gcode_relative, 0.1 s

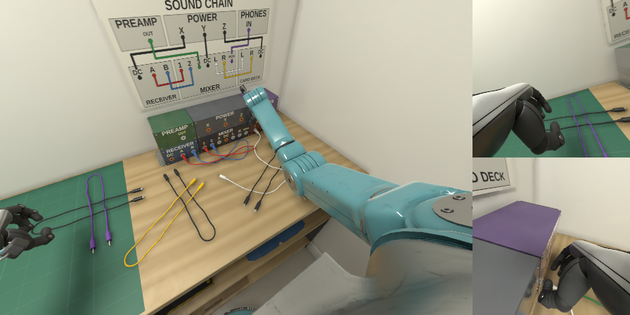R 668 -460 67, 50 8 -86, -13 -98 -17, 12, tips 17 28 106, 17 66 108, 6 44 73. L 525 242 119, 38 -28 -88, -90 -32 -29, 12, tips 17 -28 107, 17 -66 108, 6 -44 74. Base. Head -31 45. Camera 151 -42 512, 61 -36 -71, -52 -86 0

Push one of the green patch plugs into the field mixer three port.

T1 G91 G1 X0.0 Y0.0 Z0.0 A0.0 B0.0 C0.0 S11.9
T1 M100 (middle) 0.0 0.0 1.6
T2 G91 G1 X0.0 Y0.0 Z0.0 A0.0 B0.0 C0.0 S11.7
